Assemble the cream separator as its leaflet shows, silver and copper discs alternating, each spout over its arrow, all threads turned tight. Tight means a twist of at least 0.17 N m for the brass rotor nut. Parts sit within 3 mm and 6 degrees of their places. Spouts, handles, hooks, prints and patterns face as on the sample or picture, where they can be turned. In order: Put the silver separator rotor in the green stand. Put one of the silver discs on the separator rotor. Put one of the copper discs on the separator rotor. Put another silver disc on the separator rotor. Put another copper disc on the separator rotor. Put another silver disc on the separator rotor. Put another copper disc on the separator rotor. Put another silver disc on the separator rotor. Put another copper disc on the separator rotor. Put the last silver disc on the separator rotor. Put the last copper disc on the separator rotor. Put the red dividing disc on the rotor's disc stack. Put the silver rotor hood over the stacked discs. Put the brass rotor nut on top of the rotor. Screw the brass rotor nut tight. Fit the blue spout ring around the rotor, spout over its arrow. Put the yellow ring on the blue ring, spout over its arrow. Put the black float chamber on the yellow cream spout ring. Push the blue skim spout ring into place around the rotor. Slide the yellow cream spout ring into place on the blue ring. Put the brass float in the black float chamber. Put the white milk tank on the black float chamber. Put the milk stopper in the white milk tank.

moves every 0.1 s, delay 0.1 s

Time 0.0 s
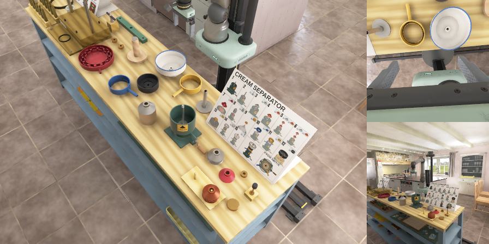C552 R499728566500600500438500578110e550651638

hold
R500497500
R500491500e500491500
R500483500e500482500
R500477500e500479500
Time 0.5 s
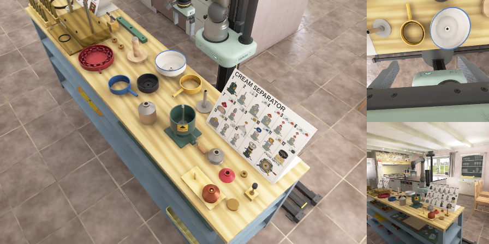C552 R499724566500600500438500578110e550650638

R500476500e500480500
R500478500e500480500
R500480500e500480500
R500484500e500480499
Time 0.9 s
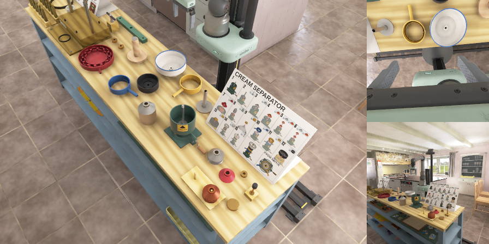C552 R499713566500600500438500578110e550638638

R500491500e499484499
hold
hold
hold
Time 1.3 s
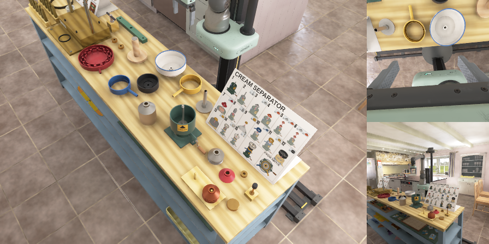C552 R499711566500600500438500578110e550634638

hold
hold
B500503500
B500509500
B500519500
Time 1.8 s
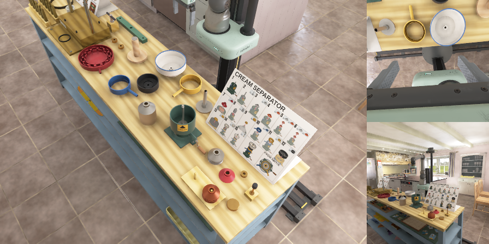C552 R499711565500600500438500578110e551634637

B500529500
B499537500
B499544500
B500551500
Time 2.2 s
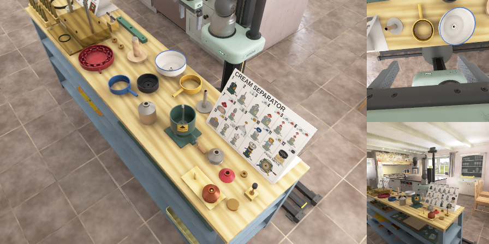C552 R510711553500600500438500578110e561634625

B500557500
B499561500
B499564501
B500566501
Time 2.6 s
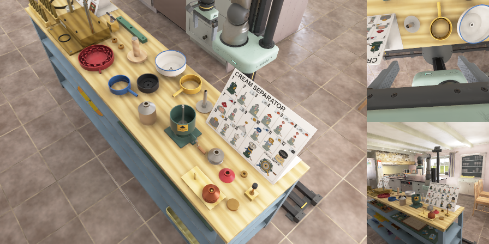C552 R527711532500600500437500578110e578634604

B499566500
B499566500
B500564500
B499560500
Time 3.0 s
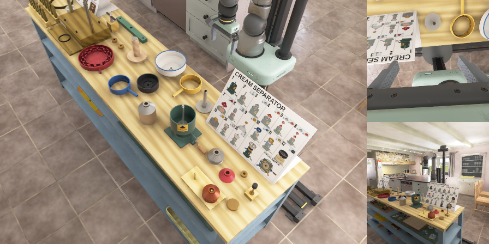C552 R545711508500600500437500578110e597634581

B499556500
B500550500
B500543500
B500535500
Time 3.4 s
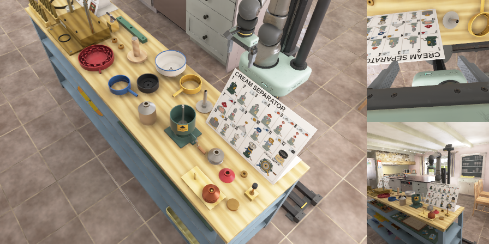C552 R560711490500600500437500578110e611634563

B500527500
B499518500
B499509500
hold
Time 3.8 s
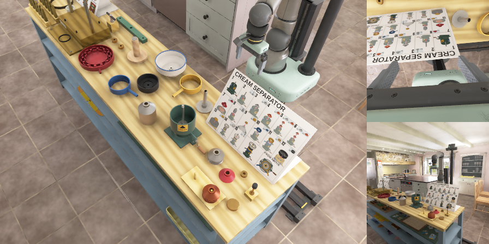C552 R566711484500600500437500578110e617634556

hold
hold
hold
hold
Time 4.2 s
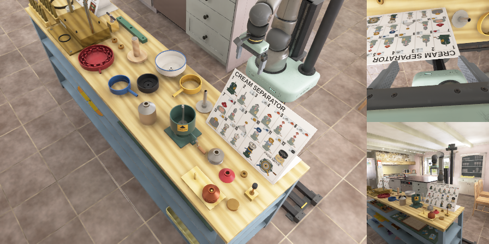C552 R565711484500600500437500578110e617634556

R495500504500500500495
R489502509500500500485
R481515514
R474530518500500500490
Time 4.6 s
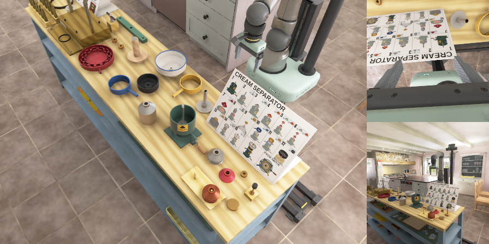C552 R561713488500600500437500578095e616634556

R472538520
R474540520500500500490
R475541519
R474542519500500500491
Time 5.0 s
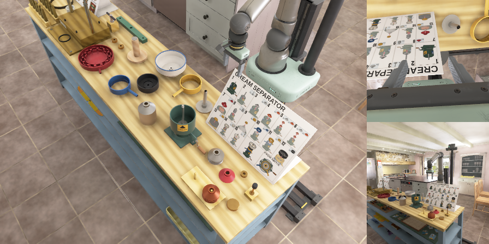C552 R549731496500600500437500578075e610634551

R475542519
R476542519500500501491
R476542518
R476542517500501500491
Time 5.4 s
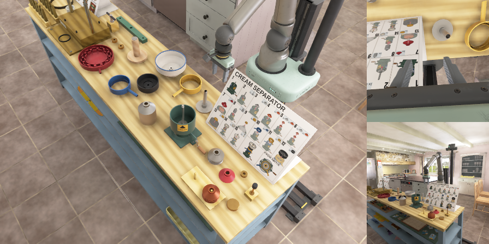C552 R538751505500600500437500578057e598636542

R476543517
R479543516500500501496
R484537513
R489530509
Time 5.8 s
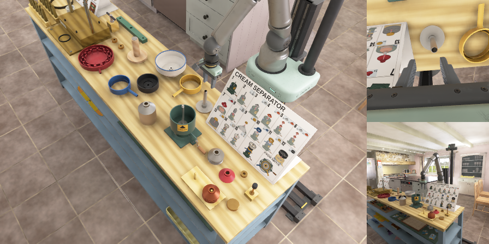C552 R528769511500600500438500578044e583642534

R494521504
R497512502
R499505501
R500501500
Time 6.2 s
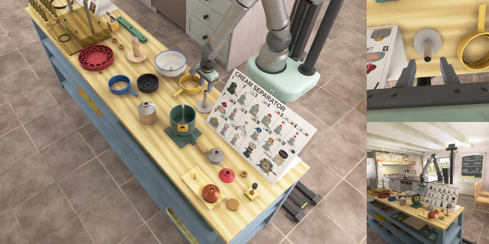C552 R526775513500600500438500578044e577644532

hold
hold
R500508500
R501518499
R501525499
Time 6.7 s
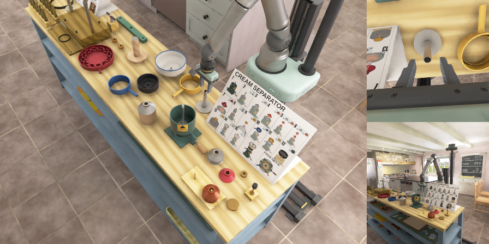C552 R526778513500600500438500578044e575646530

R501527500
R500521500
R500512500
R500505500500500500500
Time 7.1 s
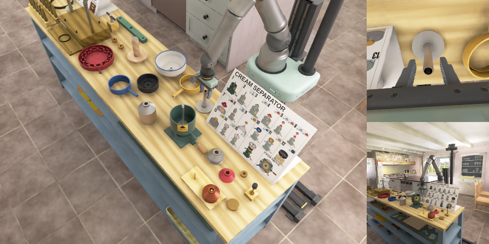C552 R527788513500600500438500578044e568650527

hold
hold
R500499500500500500460
R500499500500500500460
